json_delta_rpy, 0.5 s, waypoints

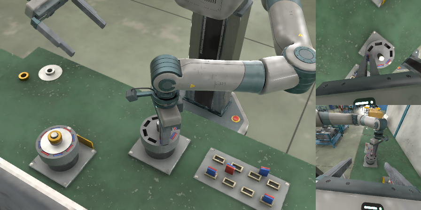R 627 -100 319, -4 86 -51, 100 1 -5, 128. L 679 199 115, 0 0 -100, -67 -74 0, 9. Camera 1182 504 936, -55 -36 -75, -55 84 0

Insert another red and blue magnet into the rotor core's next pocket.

{"right": {"position": {"x": 0.1, "y": 0.8, "z": 0.1}, "rotation": {"roll": 0.0, "pitch": -0.1, "yaw": 0.0}}, "left": {"position": {"x": -0.1, "y": 0.5, "z": -2.2}, "rotation": {"roll": 0.0, "pitch": 0.1, "yaw": 0.0}, "grip": 0.19}}
